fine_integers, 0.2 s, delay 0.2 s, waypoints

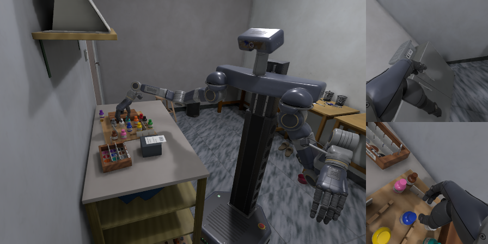R 411 -700 98, 0 -1 -100, 99 -11 0, 33, tips 15 23 125, 23 71 125, 6 71 126, -10 40 66, -22 39 59. L 341 418 172, 20 4 -98, -96 -17 -20, 96, tips 15 12 123, 21 -106 124, 4 -106 125, -13 -107 122, -28 -104 102. Base. Camera 975 439 680, -63 -64 -44, -72 69 3
41052,-69962,9833,23314,20954,-60,3268,1502,2320,12457,2344,7088,12547,594,7088,12576,-983,4016,6575,-2153,3898,5947,34075,41832,17229,-22792,19159,-1953,9600,1505,1200,12308,2110,-10568,12423,401,-10622,12529,-1254,-10690,12154,-2814,-10438,10222,0,0,0

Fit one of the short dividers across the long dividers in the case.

39419,-69018,9663,22028,22415,3,3333,1513,2267,12476,2341,7093,12545,591,7094,12572,-994,4061,6500,-2094,3908,5837,34122,41851,17206,-22796,19162,-1962,9600,1505,1200,12308,2110,-10568,12423,401,-10622,12529,-1254,-10690,12154,-2814,-10438,10222,-38,-63,-3
